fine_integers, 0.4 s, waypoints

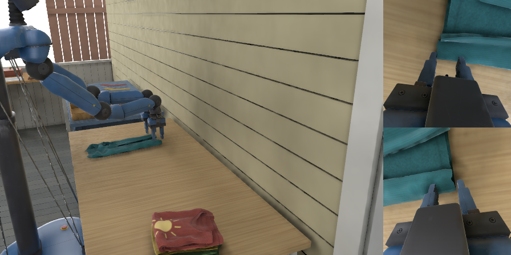R 659 -94 46, 4 4 -100, 100 -5 4, 40. L 667 41 46, 3 -5 -100, -100 5 -3, 40. Base. Camera -13 -1864 753, 43 84 -33, 89 -46 -3
65915,-9362,4564,-22736,-21586,-912,3960,66696,4076,4555,21557,-22634,822,3960,0,0,0

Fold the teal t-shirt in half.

65729,-9442,2398,-22576,-21137,-139,3960,66638,3895,2317,21096,-22520,-149,3960,0,1,-2
